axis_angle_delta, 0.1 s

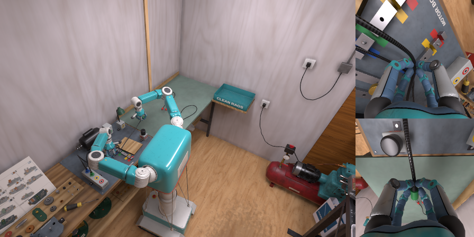R 394 -286 1035, -4 -20 -98, 58 -80 14, 14, tips 0 -10 121, 10 0 122, 0 17 124, -18 0 123. L 444 101 925, -27 22 -94, -94 13 30, 9, tips 0 12 122, 11 0 122, 0 -11 122, -11 0 122. Base. Camera -404 854 2226, 28 -70 -65, -92 -40 4

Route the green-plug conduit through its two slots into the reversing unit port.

right position: 0.5 2.3 -2.8; rotation: 0.11 0.99 0.00 4.6; gripper: 0.0; thumb: 0.0 2.1 -1.4; index: -2.8 0.0 -2.3; middle: 0.0 -3.7 -2.7; ring: 3.6 0.0 -2.6
left position: 0.5 3.0 -0.1; rotation: 0.25 -0.87 -0.42 0.2; gripper: 0.0; thumb: 0.0 -0.9 -0.5; index: -1.4 0.0 -0.8; middle: 0.0 1.4 -0.8; ring: 1.4 0.0 -0.8
base: 0.0 0.0 0.0
